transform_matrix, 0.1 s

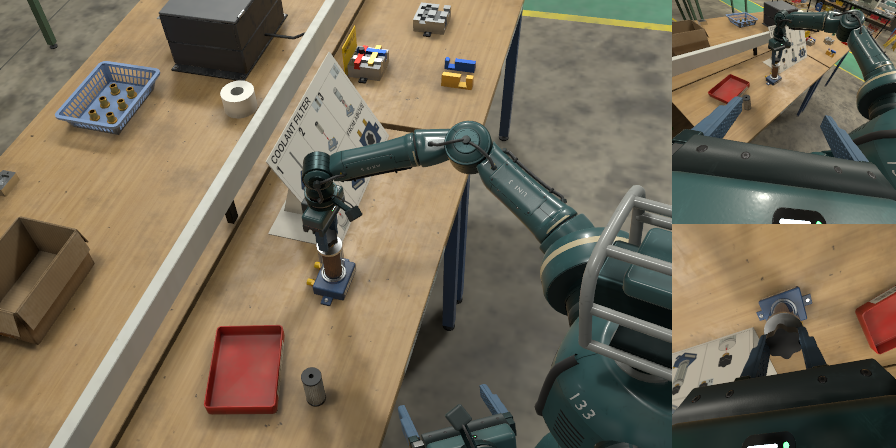R 548 -461 161, 1 0 -100, 37 93 0, 39. L 319 82 435, 28 -85 -44, -96 -29 -3, 110. Base. Camera 355 577 1390, 11 -66 -75, -99 -6 -9
right matrix: -0.928 0.371 0.006 0.548 0.371 0.928 -0.001 -0.461 -0.006 0.001 -1.000 0.161; gripper: 0.039
left matrix: 0.107 -0.955 0.275 0.319 -0.428 -0.294 -0.855 0.082 0.898 -0.027 -0.440 0.435; gripper: 0.110
base: 0.000 0.000 0.000

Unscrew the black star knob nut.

right matrix: -0.928 0.371 0.005 0.547 0.371 0.928 0.008 -0.461 -0.001 0.009 -1.000 0.161; gripper: 0.050
left matrix: 0.106 -0.955 0.276 0.318 -0.427 -0.294 -0.855 0.082 0.898 -0.027 -0.440 0.435
